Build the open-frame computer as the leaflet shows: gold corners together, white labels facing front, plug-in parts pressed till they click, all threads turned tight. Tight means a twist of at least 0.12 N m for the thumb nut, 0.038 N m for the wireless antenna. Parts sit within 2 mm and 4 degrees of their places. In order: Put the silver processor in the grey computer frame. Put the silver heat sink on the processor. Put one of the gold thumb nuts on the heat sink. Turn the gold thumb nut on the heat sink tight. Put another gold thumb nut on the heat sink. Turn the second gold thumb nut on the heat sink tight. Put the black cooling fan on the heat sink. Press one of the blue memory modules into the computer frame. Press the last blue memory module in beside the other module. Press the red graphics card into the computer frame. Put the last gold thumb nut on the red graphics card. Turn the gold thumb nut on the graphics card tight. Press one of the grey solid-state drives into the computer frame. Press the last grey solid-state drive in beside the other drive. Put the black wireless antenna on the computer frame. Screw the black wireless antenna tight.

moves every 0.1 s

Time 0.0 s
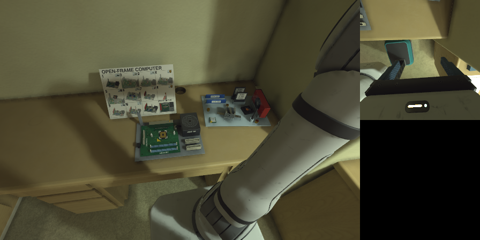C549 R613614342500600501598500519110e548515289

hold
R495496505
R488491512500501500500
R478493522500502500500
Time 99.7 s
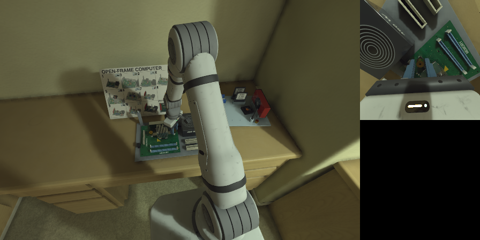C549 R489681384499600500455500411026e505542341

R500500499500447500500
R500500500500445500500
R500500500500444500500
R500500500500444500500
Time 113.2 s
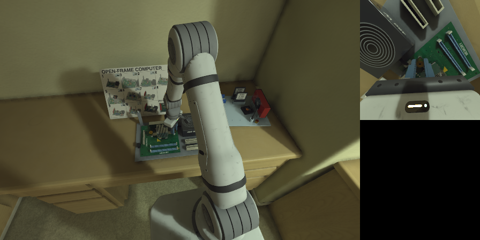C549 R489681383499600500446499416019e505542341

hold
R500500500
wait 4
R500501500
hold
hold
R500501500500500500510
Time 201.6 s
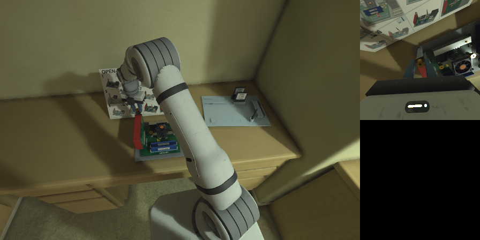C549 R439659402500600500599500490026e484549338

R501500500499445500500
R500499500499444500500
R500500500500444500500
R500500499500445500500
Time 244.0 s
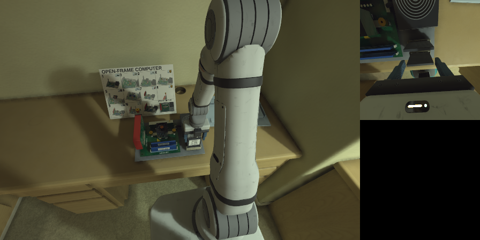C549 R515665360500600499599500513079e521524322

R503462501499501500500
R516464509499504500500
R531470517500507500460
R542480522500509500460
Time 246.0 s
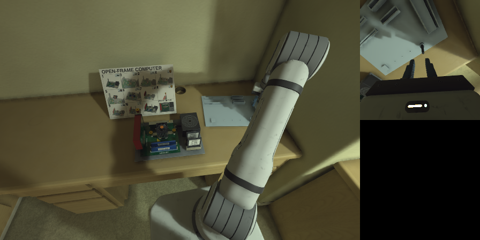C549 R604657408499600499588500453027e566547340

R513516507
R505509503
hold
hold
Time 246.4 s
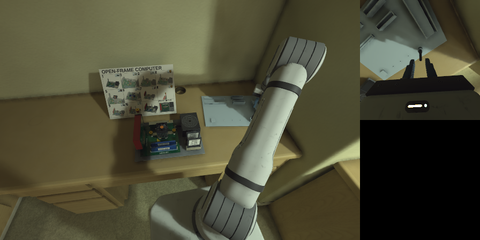C549 R606660410500600500587500451027e568551342

hold
hold
hold
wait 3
R500511499500501500500
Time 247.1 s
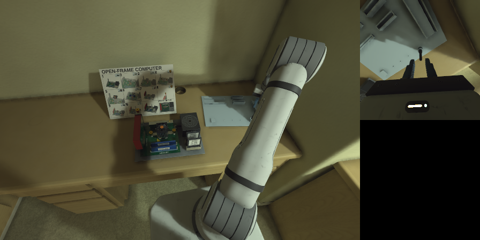C549 R606660410500600500587500451027e568551342

R501523499
R501531499
R501532500
R500530499
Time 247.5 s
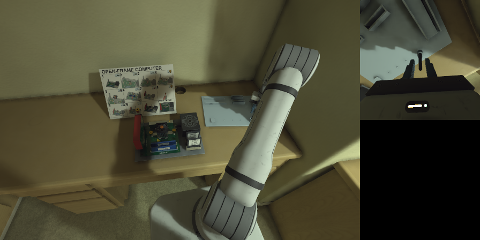C549 R607673410500600500587500451027e570557346

R500527500
R500520500
R500512500
R500504500
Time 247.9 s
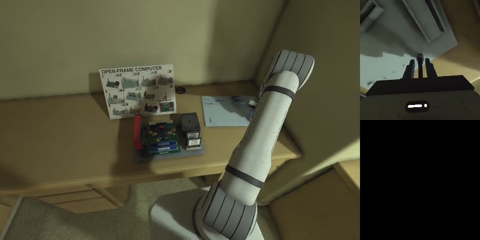C549 R607681409500600500587500451027e572562348

hold
hold
R500500500500500500473
hold
hold
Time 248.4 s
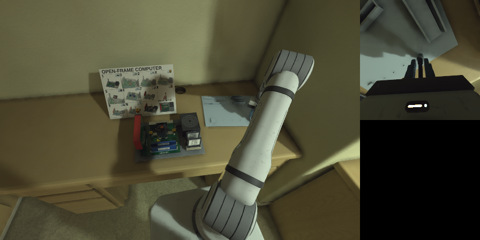C549 R607681409500600500587500451017e572562348

hold
hold
hold
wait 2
R500491500
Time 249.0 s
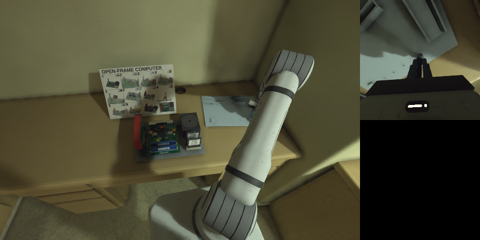C549 R607681410500600500587500451012e572562348

R500482500
R500476500
R498474499500498500500
R489472499500490500500
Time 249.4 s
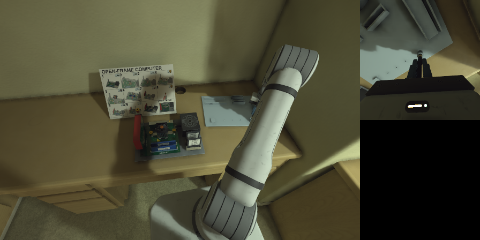C549 R606672409500600500587500452012e570556345

R479472498499480501500
R470477498499473501500
R466483498500468500500
R463486497500466500500
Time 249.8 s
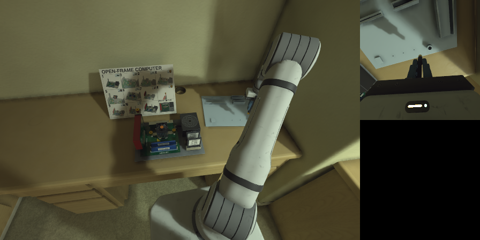C549 R595662409500600500599500488012e562547342

R460488497500467500500
R458491497500467501500
R457492497499466501500
R457493497500466500500
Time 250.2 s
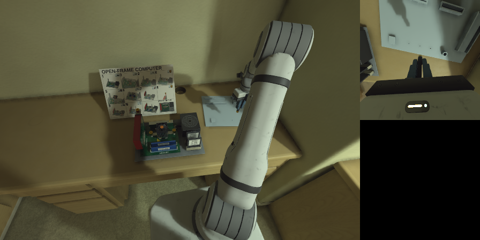C549 R577658407500600500593500538012e553541339

R456493497500467500500
R455495496500467501500
R455496497500466501500
R455497497500466500500
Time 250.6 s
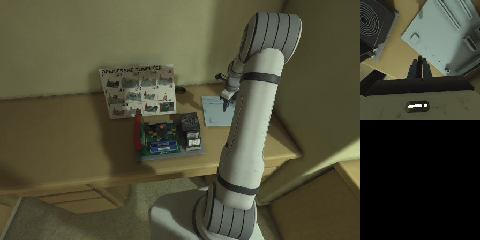C549 R557656406500600500562500578012e543536337

R454497496500467500500
R454498496499467501500
R455498497499467501500
R455500497500467501500
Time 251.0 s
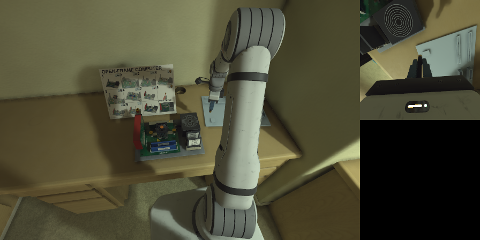C549 R537655404500600500516500599012e533534336

R454501496500466501500
R454501497500466500500
R455502497500467500500
R456503497500467501500
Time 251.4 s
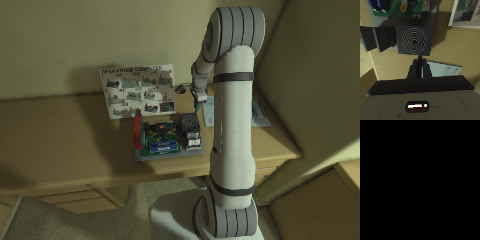C549 R517655403501600500466500594012e523533335

R457504496500467501500
R458506497500467501500
R459507497500466501500
R461508497500466501500
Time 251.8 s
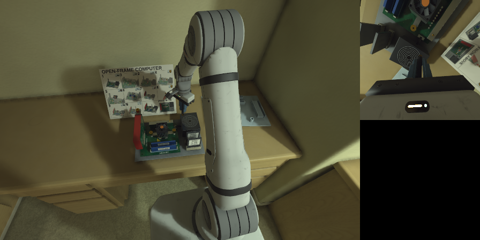C549 R499658401500600500424500565012e514535336

R463509497500467501500
R468512498500469500500
R475513498500473500500
R483514499500483501500
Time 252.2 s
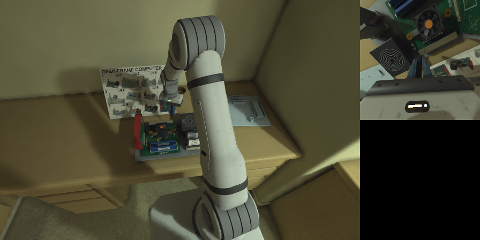C549 R485663400500600500403500524012e507539338

R490514499500493501500
R495509499500498500500
hold
hold
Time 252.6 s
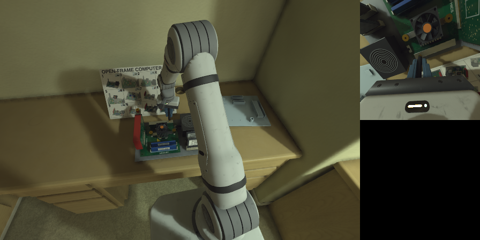C549 R482667400500600500402500518012e504541340

hold
hold
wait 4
R500503500
R500506500
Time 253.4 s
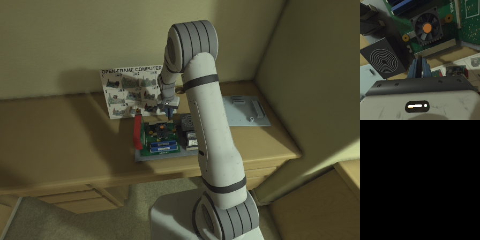C549 R482667400500600500402500518012e504541340

R500506501500499501500
R500505500
R500505500500500500500
R500506500
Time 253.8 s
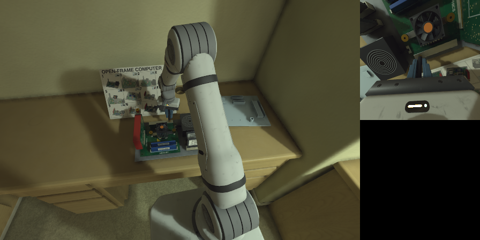C549 R482670400499600500402499517012e504542342

R500504500
hold
hold
R500504500500523500500
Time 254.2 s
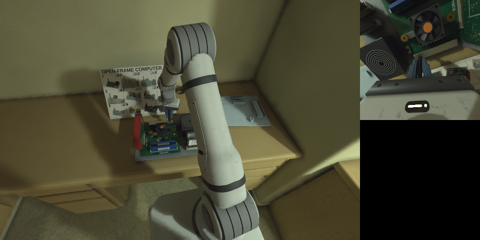C549 R482670400499600500402499517012e504543342

R500504500500546500500
R500504500500555500500
R500503500500556500500
R500503500500556500500
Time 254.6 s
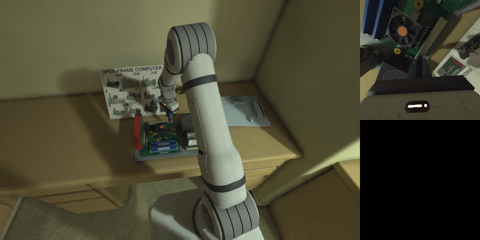C549 R482670400499600500440499580012e504543342

R500503500500556500500
R500503500500556500500
R500503500500556500500
R500503501500556500500
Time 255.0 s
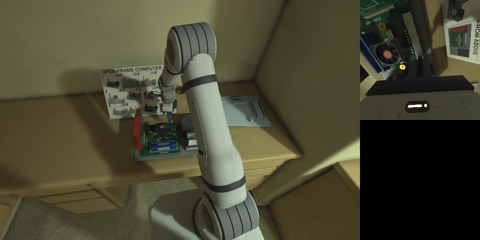C549 R482670400499600500518500598012e504542342

R500503501500556500500
R500503501500556500500
R500503501500556500500
R500503501500556500500
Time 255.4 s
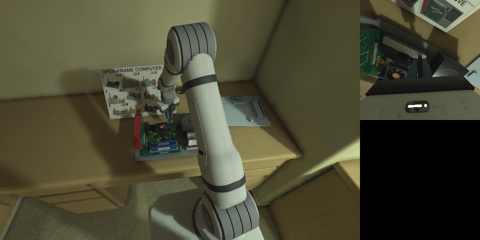C549 R482670400499600501585500553012e504542342

R500503501500556500500
R500503501500556500500
R500503502500556500500
R501503502500556500500
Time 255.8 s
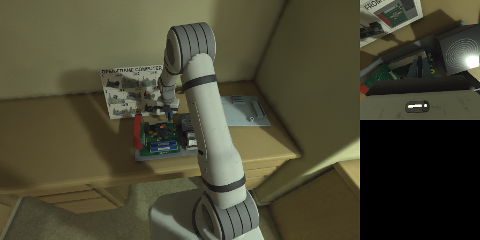C549 R482670400499600500596501473012e504542342

R501503502500556500500
R501503501500557500500
R501503501500557500500
R501503501500556500500
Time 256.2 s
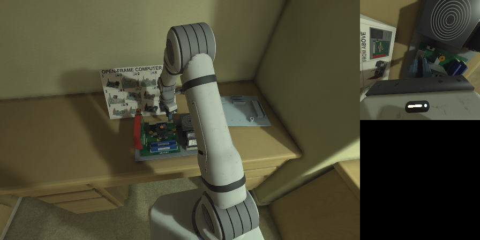C549 R482670400499600500544501410012e504543342

R501503501500556500500
R502503501500556500500
R502503501500556500500
R502503500500556500500
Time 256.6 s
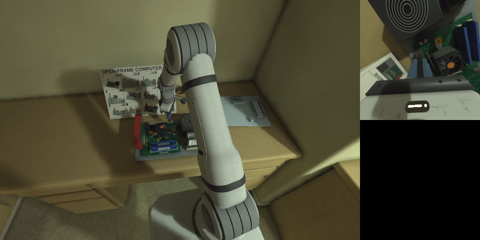C549 R482670400499600500463500407012e504543342

R501503500500552500500
R501503500500533500500
hold
R501503500500503500500
